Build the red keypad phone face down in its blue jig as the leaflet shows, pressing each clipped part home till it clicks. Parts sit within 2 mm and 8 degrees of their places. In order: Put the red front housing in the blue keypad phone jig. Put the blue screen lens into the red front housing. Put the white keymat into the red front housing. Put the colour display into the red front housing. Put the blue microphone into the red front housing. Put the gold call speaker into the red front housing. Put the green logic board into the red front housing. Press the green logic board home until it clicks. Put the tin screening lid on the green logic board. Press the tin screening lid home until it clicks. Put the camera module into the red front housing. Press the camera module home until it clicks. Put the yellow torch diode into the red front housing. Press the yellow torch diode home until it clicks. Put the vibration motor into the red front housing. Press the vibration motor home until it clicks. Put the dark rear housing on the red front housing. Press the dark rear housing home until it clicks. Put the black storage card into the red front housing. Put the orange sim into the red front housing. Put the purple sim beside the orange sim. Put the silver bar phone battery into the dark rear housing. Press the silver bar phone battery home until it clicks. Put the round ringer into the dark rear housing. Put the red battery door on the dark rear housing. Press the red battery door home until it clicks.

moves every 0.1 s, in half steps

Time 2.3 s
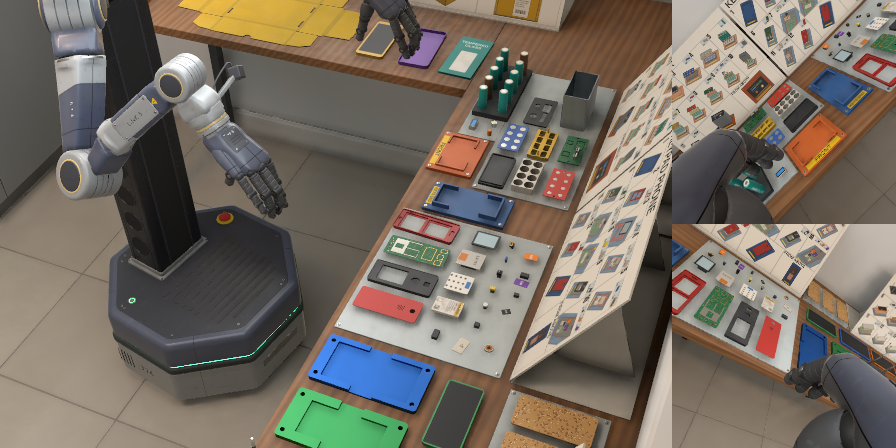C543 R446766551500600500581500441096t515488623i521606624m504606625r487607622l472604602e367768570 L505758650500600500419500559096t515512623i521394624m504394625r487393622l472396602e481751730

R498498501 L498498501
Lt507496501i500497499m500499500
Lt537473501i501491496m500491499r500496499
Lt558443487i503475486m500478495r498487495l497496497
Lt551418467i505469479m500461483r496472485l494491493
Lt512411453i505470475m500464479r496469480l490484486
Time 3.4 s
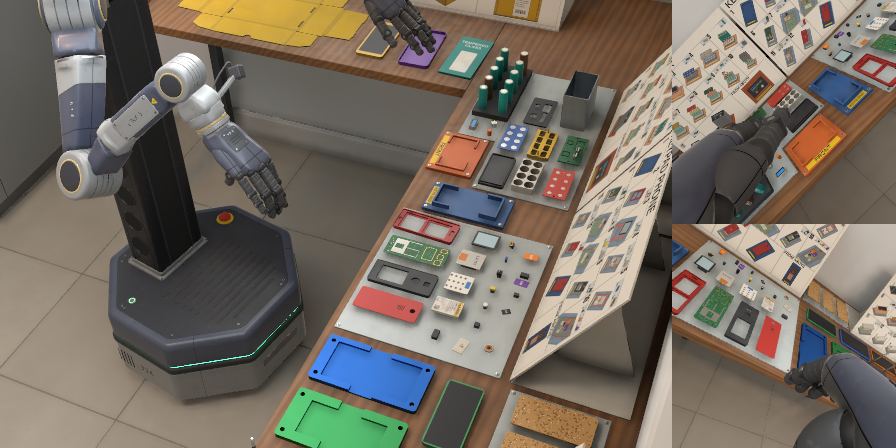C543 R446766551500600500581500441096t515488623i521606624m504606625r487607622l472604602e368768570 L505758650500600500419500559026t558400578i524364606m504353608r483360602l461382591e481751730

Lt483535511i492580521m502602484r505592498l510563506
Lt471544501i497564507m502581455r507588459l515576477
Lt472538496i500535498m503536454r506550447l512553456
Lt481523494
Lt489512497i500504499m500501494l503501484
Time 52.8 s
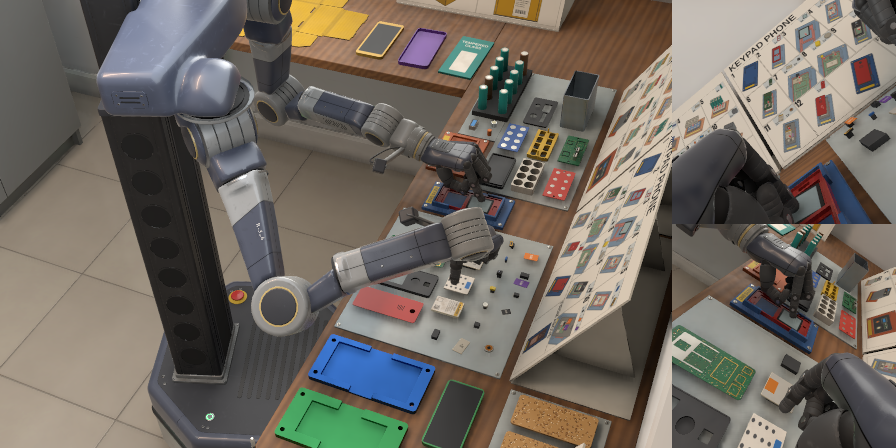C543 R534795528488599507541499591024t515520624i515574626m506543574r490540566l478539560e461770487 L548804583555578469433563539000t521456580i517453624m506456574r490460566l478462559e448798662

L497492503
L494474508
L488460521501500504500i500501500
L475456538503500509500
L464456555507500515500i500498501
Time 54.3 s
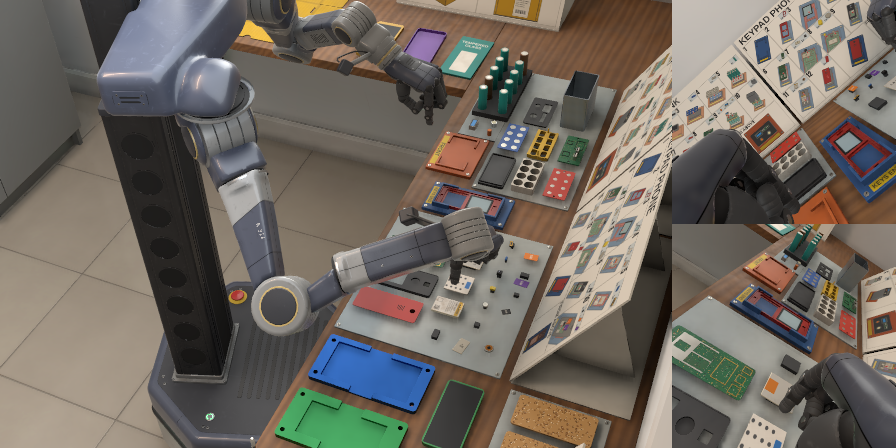C543 R534795528488599507541499591024t515520624i515574626m506543574r490540566l478539560e461770487 L526780615527595484419532550000t521456580i518454624m506456574r490460566l478462559e457781694

hold
hold
hold
L510506486497500497500
L523516469495500491500
L536526452490498484500
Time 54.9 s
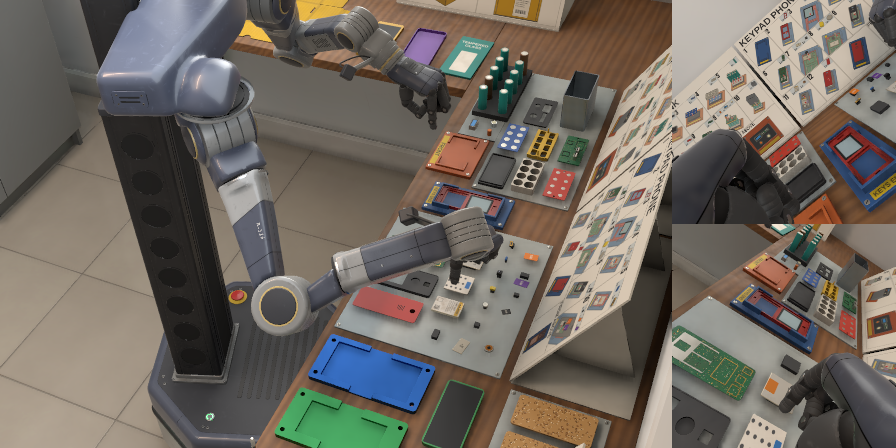C543 R534795528488599507541499591024t515520624i515574626m506543574r490540566l478539560e461770487 L529782612530594482420535549000t521456580i518454624m506456574r490460566l478462559e458783692

L547534438487498479500
L552538428486498477500
L554540423485498475500
L553540425485498475500
L547536433489498479500
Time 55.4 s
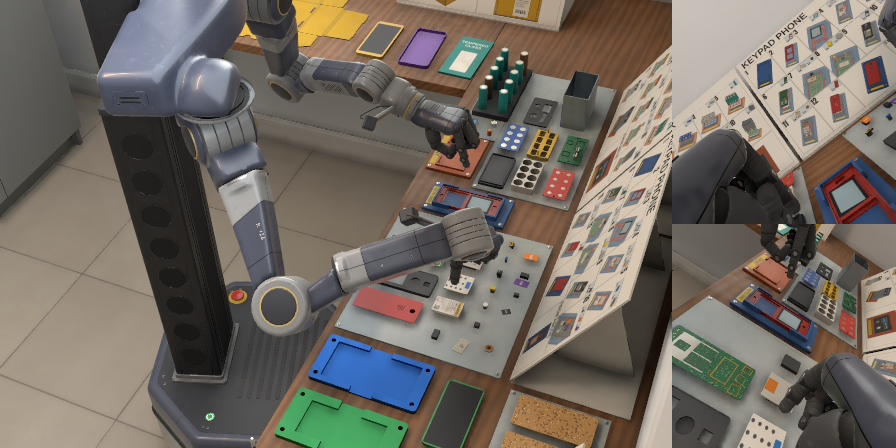C543 R534795528488599507541499591024t515520624i515574626m506543574r490540566l478539560e461770487 L544792592548583472428556542000t521456580i518454624m506456574r490460566l478462559e454794674

L535534452490498484500
L519532470494500489500
L510532486
L504532492
L501522497
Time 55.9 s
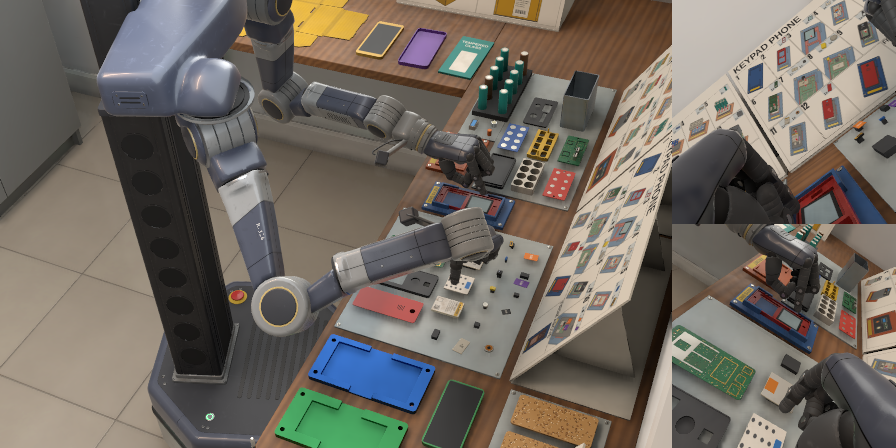C543 R534795528488599507541499591024t515520624i515574626m506543574r490540566l478539560e461770487 L550801584554578469433563539000t521456580i518454624m506456574r490460566l478462559e450797663

hold
hold
hold
L497502503
L497506503
hold
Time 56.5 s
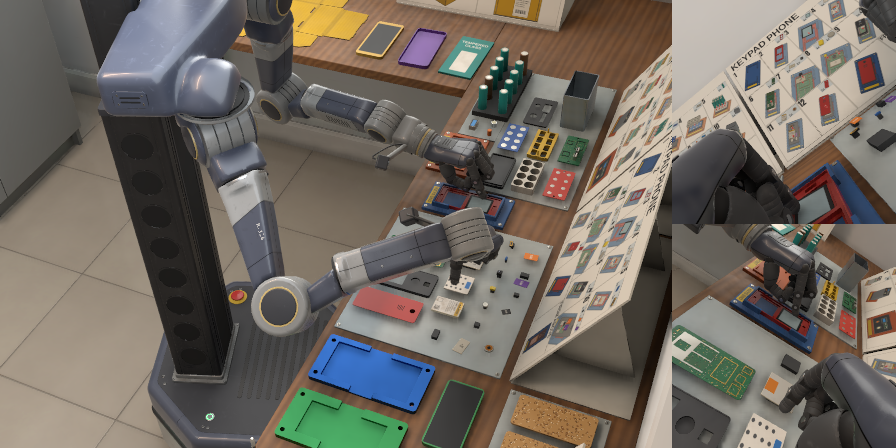C543 R534795528488599507541499591024t515520624i515574626m506543574r490540566l478539560e461770487 L550803584554578468433563539000t521456580i518454624m506456574r490460566l478462559e449797663

hold
L498500501
Li499498501
hold
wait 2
L499500503i500501500
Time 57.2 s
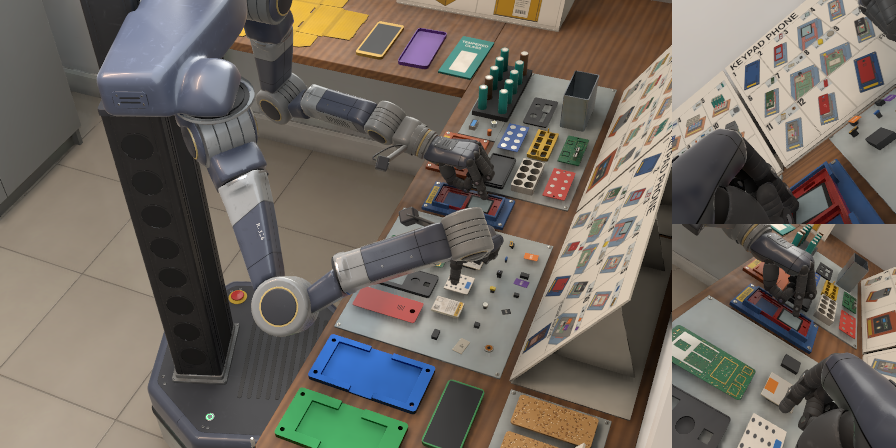C543 R534795528488599507541499591024t515520624i515574626m506543574r490540566l478539560e461770487 L550803584554578468433563539000t521456580i517452625m506456574r490460566l478462559e449797663

hold
hold
L498502501
Li500499500
hold
hold
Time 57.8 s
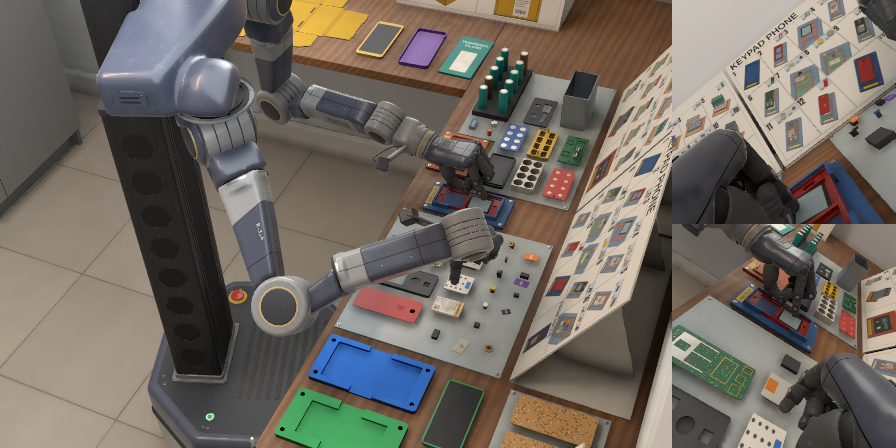C543 R534795528488599507541499591024t515520624i515574626m506543574r490540566l478539560e461770487 L550803584555578468433563539000t521456580i517453624m506456574r490460566l478462559e449797663

Li500498501
L496502499
L495502497i499497501
L495500497i499499500
L494500496
Li500501500
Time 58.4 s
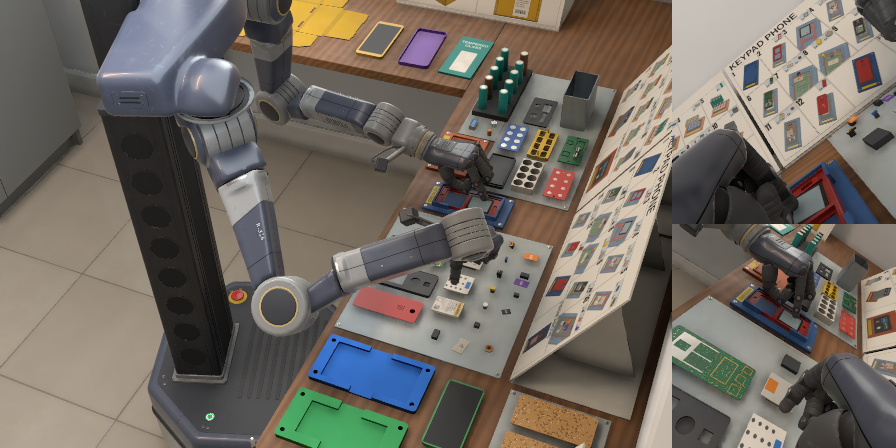C543 R534795528488599507541499591024t515520624i515574626m506543574r490540566l478539560e461770487 L549804583555578469433563539000t521456580i517450625m506456574r490460566l478462559e449798662

L497500497
L495500497
Li500502499
L498500501
hold
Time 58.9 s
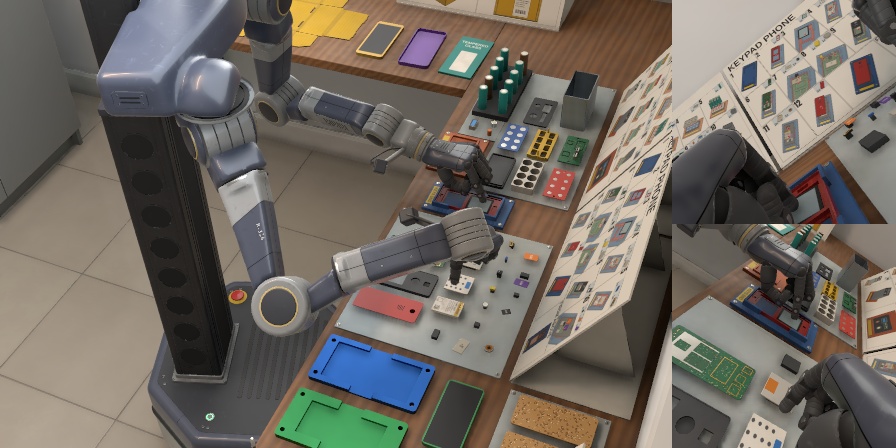C543 R534795528488599507541499591024t515520624i515574626m506543574r490540566l478539560e461770487 L549804582555578468433563539000t521456580i517451625m506456574r490460566l478462559e448798662

Li500499501
L497498503
L496482506
L492464513i500501500
L481456530502500506500i500503499
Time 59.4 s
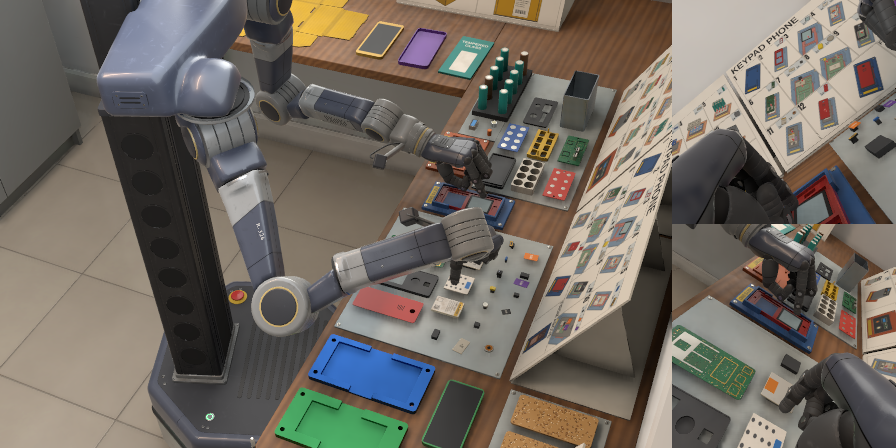C543 R534795528488599507541499591024t515520624i515574626m506543574r490540566l478539560e461770487 L548800583555578469433563539000t521456580i517450625m506456574r490460566l478462559e449797663

L470456548506500513500
L460458562510502518500
L452458569511502521500e521468573
L448456572513502521500e514466567
L448456572513502521500i500499500e515464563
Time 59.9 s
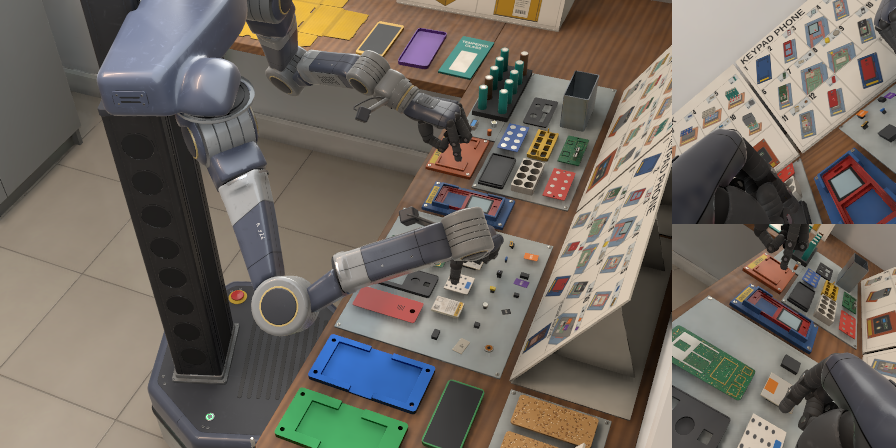C543 R534795528488599507541499591024t515520624i515574626m506543574r490540566l478539560e461770487 L537789600541588475425548545000t521456580i517453624m506456574r490460566l478462559e454790682

L454460569511502520500e515464558
L457464561510502518500e515466550
L465472548509502514500e512470536
L475478534508500510500
L487488519504500507500
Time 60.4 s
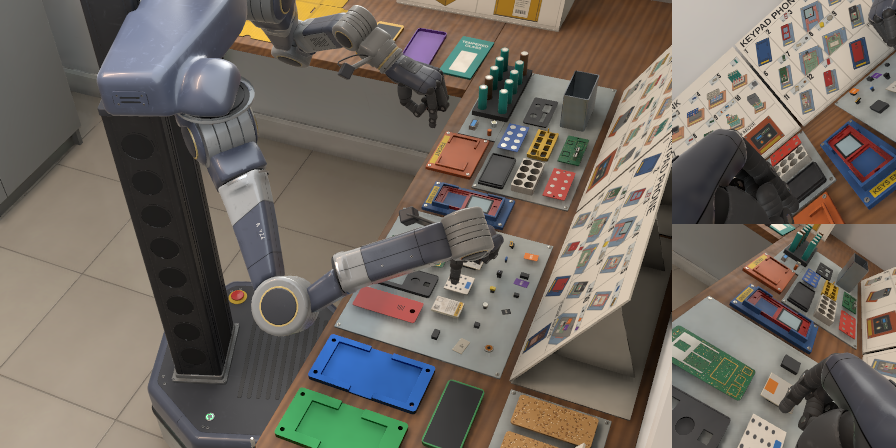C543 R534795528488599507541499591024t515520624i515574626m506543574r490540566l478539560e461770487 L527780614528594483420533549000t521456580i517452624m506456574r490460566l478462559e457782694

hold
L498500501
hold
L499500498499500498500
L508506487496500495500
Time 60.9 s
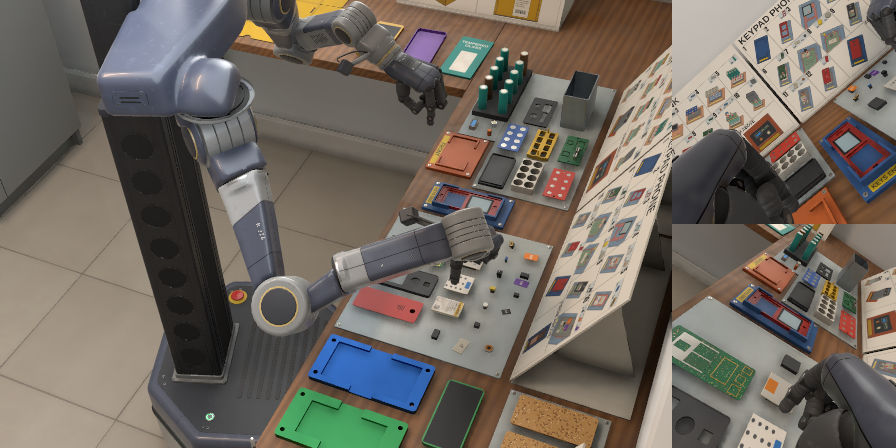C543 R534795528488599507541499591024t515520624i515574626m506543574r490540566l478539560e461770487 L527780614528595483420533550000t521456580i517452624m506456574r490460566l478462559e457781694

L522516471495498491500
L536528452491498486500
L546536436487498481500
L551540426486498477500
L552540423485498475500
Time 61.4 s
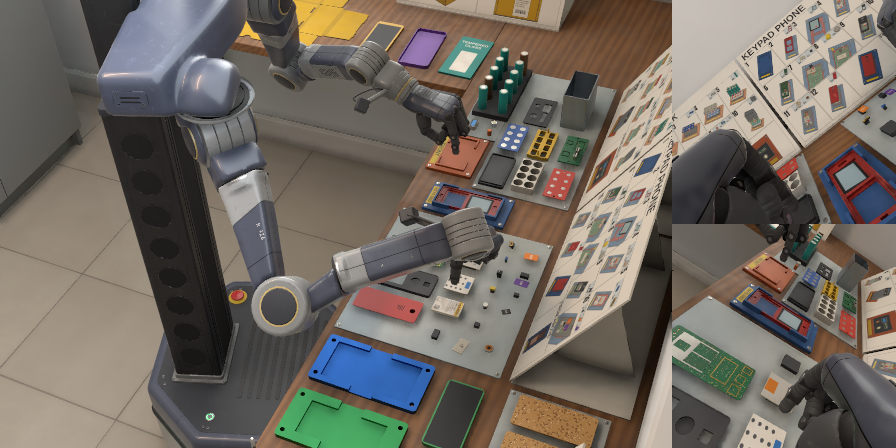C543 R534795528488599507541499591024t515520624i515574626m506543574r490540566l478539560e461770487 L539789598542587475425549544000t521456580i517452624m506456574r490460566l478462559e456790682

L549540426485498475500
L545538434488498477500
L532534451492500482500
L519532470494500489500
L510534486
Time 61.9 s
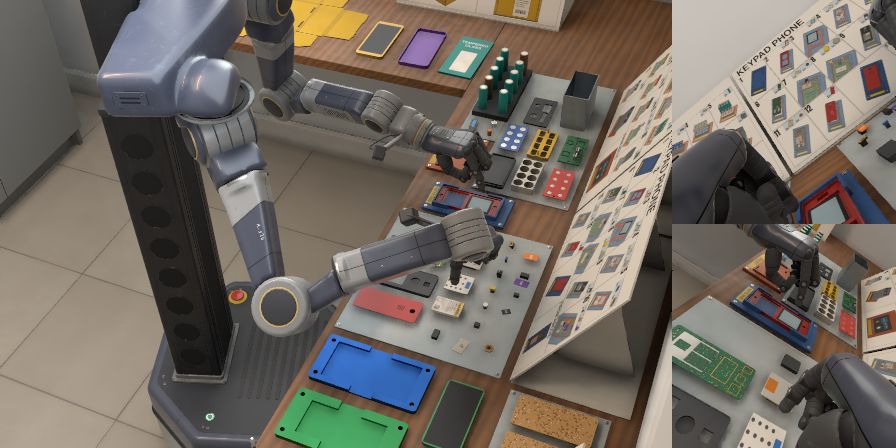C543 R534795528488599507541499591024t515520624i515574626m506543574r490540566l478539560e461770487 L549799584554578469433563539000t521456580i517452624m506456574r490460566l478462559e450797665

L504534492
L501520497
hold
hold
L497504503
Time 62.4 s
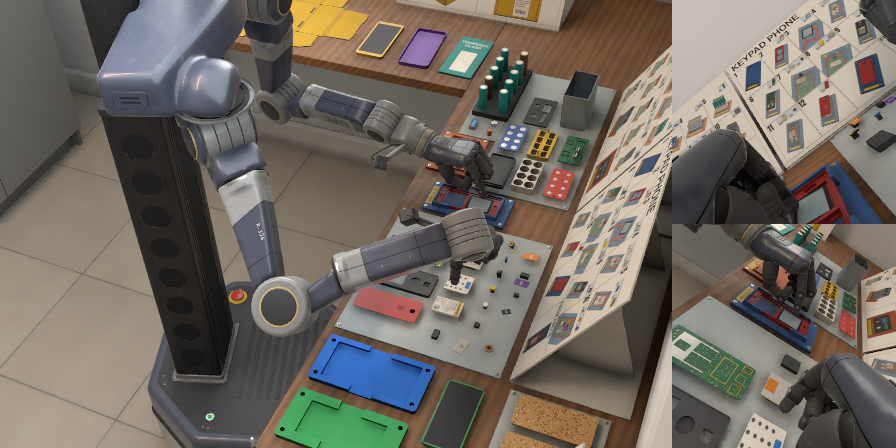C543 R534795528488599507541499591024t515520624i515574626m506543574r490540566l478539560e461770487 L549803584555578468433563539000t521456580i517452624m506456574r490460566l478462559e449797663

L497506503
L499504503
Li499497501
hold
hold
Li500498501
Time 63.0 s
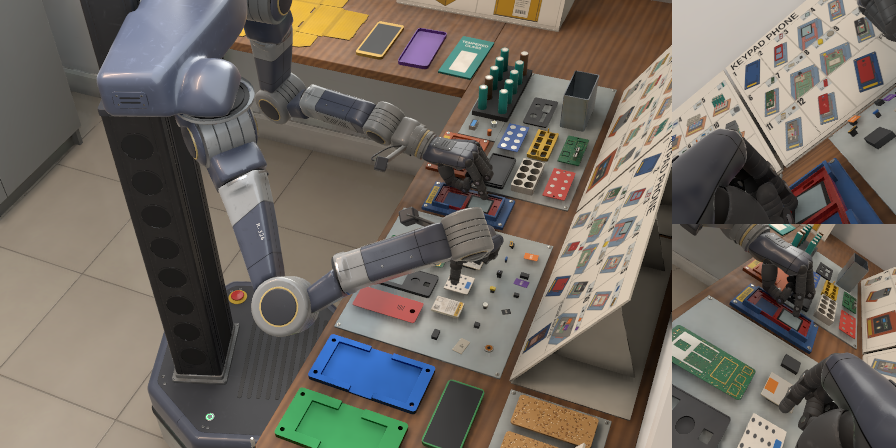C543 R534795528488599507541499591024t515520624i515574626m506543574r490540566l478539560e461770487 L549804584555578469433563539000t521456580i517449625m506456574r490460566l478462559e449797663

L498502501
Li501504499
Li500502499
Li500504499
Li500503499
hold
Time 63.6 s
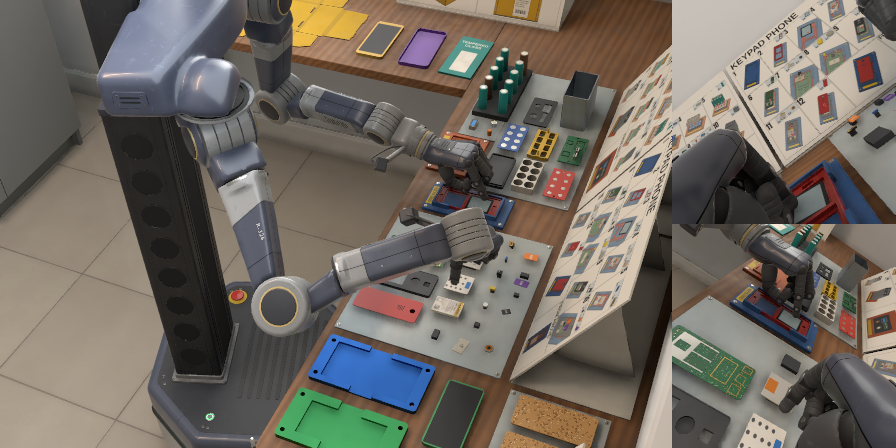C543 R534795528488599507541499591024t515520624i515574626m506543574r490540566l478539560e461770487 L549804584555578468433563539000t521456580i517449625m506456574r490460566l478462559e449797663

L496500501i501504499
hold
L496500499i501505498
Li501505498
L496502499i500505498
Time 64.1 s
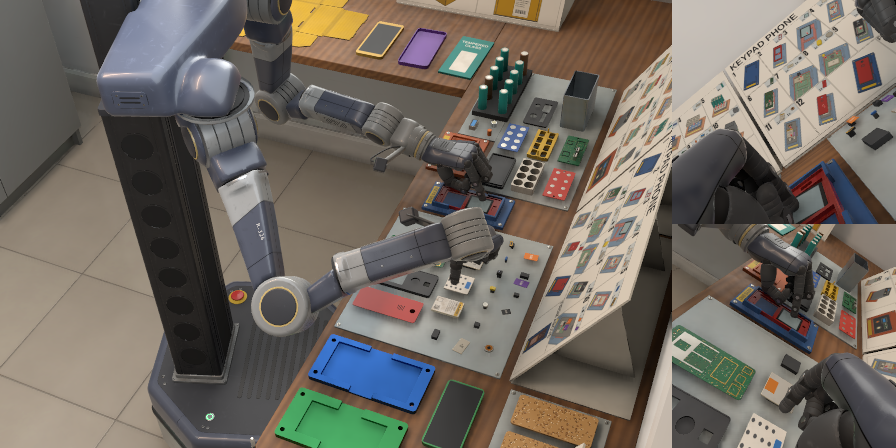C543 R534795528488599507541499591024t515520624i515574626m506543574r490540566l478539560e461770487 L549804583555578468433563539000t521456580i517452624m506456574r490460566l478462559e448797663

L496502499i500502499
L496502499
L495502497
Li500501500
hold
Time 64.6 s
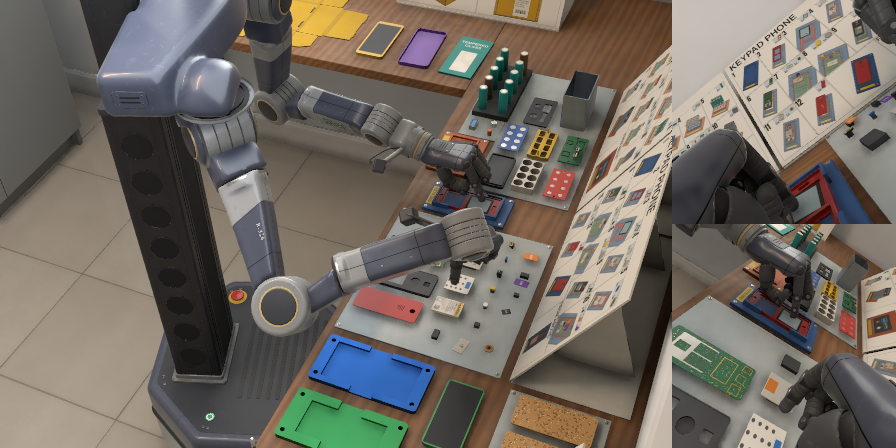C543 R534795528488599507541499591024t515520624i515574626m506543574r490540566l478539560e461770487 L548804583555578468433563539000t521456580i517451625m506456574r490460566l478462559e448798663

Li500502499
Li501506498
L496498501
L495484504i500504499
L491468511i501505498
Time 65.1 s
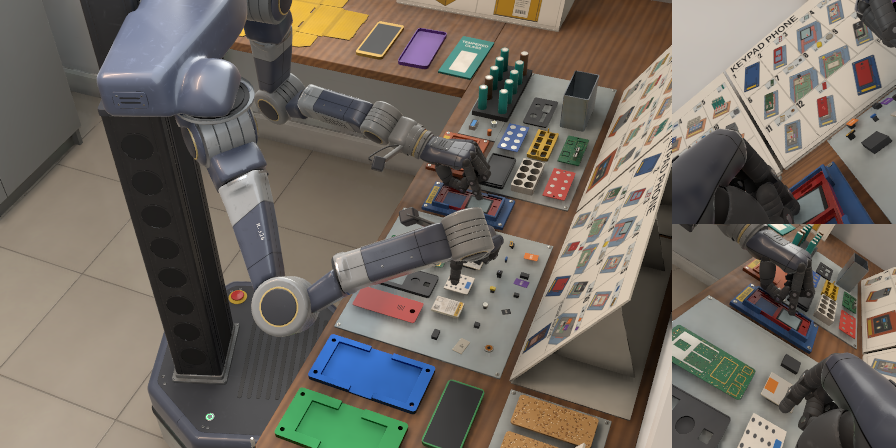C543 R534795528488599507541499591024t515520624i515574626m506543574r490540566l478539560e461770487 L548802583555578469433563539000t521456580i518455624m506456574r490460566l478462559e448797663

L482456529502500506500i500501500
L470454548506500513500i500499500
L459456560510502518500
L454456569513502519500i499496501e522468573
L452456571513502521500e519464568
